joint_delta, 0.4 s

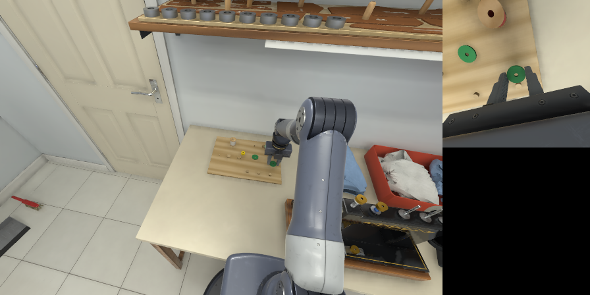R joints -3 59 70 0 51 1, 599 28 54, 0 0 -100, 4 -100 0, 33. Torso joints 542. Base. Camera 19 170 766, 65 13 -75, 20 -98 0

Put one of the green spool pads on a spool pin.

R571385615500501429493 B500500500
